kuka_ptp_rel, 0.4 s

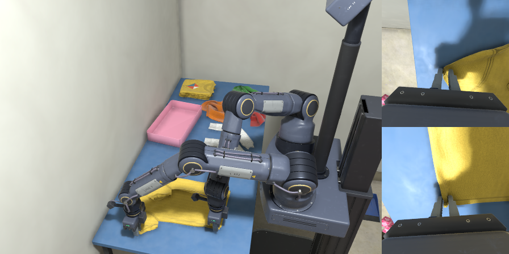R joints -48 85 4 80 -32 35 78, 325 199 14, 0 0 -100, 0 -100 0, 14. L joints 8 77 -15 49 -7 50 -6, 627 298 14, 0 0 -100, 0 -100 0, 14. Torso joints 592. Base. Camera 163 1032 1159, 23 -76 -60, -96 -27 -3

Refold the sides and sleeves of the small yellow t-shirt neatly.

R: PTP_REL {A1 0.29, A2 -0.47, A3 -0.23, A4 1.10, A5 -0.21, A6 -0.78, A7 -0.20}
R: GRIP(6.6)
L: PTP_REL {A1 -0.31, A2 -0.23, A3 0.19, A4 0.80, A5 0.14, A6 -0.68, A7 0.26}
L: GRIP(0.0)
